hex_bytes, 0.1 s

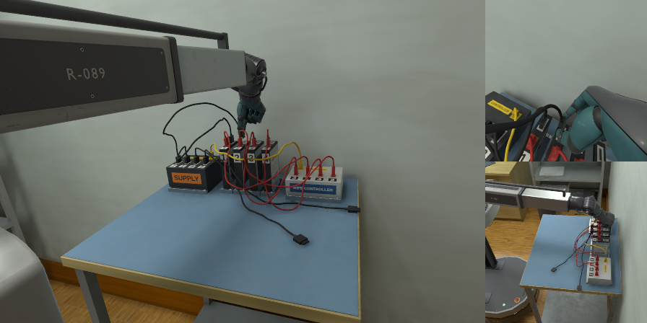R -20 195 922, -31 94 9, 34 2 94, 2, tips 13 32 122, 15 66 123, 7 32 69, -8 28 64, -17 31 56. Base. Camera 386, -3 31 95, 100 9 0

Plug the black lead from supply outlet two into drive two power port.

7E57F88128267F782BFFF800800800800800800800800800800800800800800800800800800
